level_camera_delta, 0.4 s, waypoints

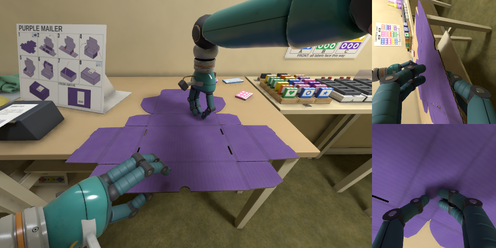R 52 263 400, 0 100 0, -58 0 81, 15, tips 0 -17 145, 12 14 146, -12 15 146. L -56 238 138, 63 41 66, -29 91 -29, 31, tips 0 25 146, 12 -23 147, -12 -23 147. Base. Head 0 38. Camera 1042, 0 62 79, 100 0 0

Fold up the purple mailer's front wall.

R500507499500500501502t500500501i500502501m500501501 L502415539484516517499t500499500i500499500 B500500500
